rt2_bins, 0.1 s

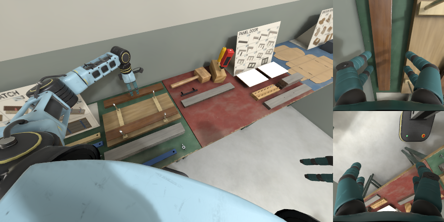R 245 -402 291, 0 0 -100, 0 100 0, 112, tips 19 -66 131, 19 66 131, -19 66 131, -19 -66 131. L 537 362 92, -1 -1 -100, -77 -64 1, 71, tips 19 44 131, 19 -44 131, -19 -44 131, -19 44 131. Base. Head 16 58. Camera 119 19 618, 51 15 -85, 27 -96 0

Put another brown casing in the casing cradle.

0 128 128 128 128 128 128 0 128 128 128 128 128 128 128 128 128 128 128 128 128 128 128 128 128 128 93 128 128 128 128 128 128 128 128 128 128 128 128 128 128 128 128 128
